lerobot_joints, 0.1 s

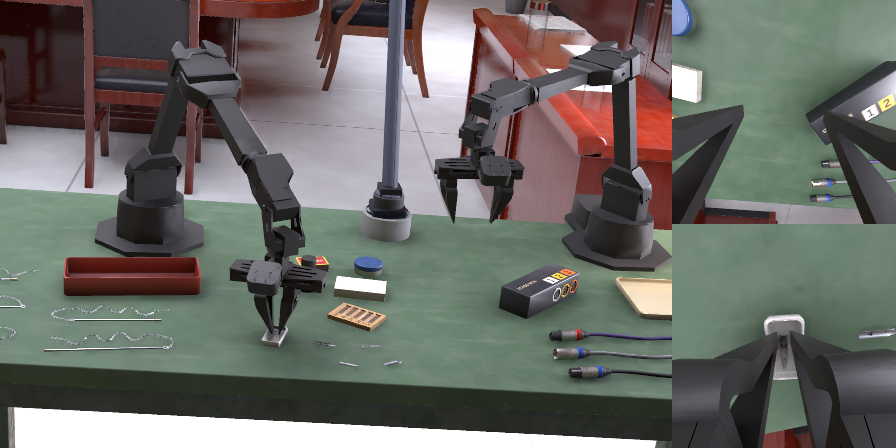R joints 28 28 91 0 59 46, 471 -254 16, 3 1 -100, 31 95 2, 10. L joints 58 18 80 1 84 59, 290 98 150, -3 3 -100, -3 100 3, 66. Camera 2090 -406 828, -92 13 -36, 11 99 8
{"right_j1.pos": 27.8, "right_j2.pos": 28.2, "right_j3.pos": 90.6, "right_j4.pos": -0.2, "right_j5.pos": 59.2, "right_j6.pos": 46.0, "right_grip.pos": 15, "left_j1.pos": 58.0, "left_j2.pos": 17.7, "left_j3.pos": 80.3, "left_j4.pos": 0.8, "left_j5.pos": 84.2, "left_j6.pos": 59.4, "left_grip.pos": 100}

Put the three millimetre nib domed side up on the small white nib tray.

{"right_j1.pos": 27.8, "right_j2.pos": 27.0, "right_j3.pos": 90.6, "right_j4.pos": -0.1, "right_j5.pos": 59.8, "right_j6.pos": 45.9, "right_grip.pos": 16, "left_j1.pos": 58.0, "left_j2.pos": 17.7, "left_j3.pos": 80.3, "left_j4.pos": 0.8, "left_j5.pos": 84.2, "left_j6.pos": 59.4, "left_grip.pos": 100}
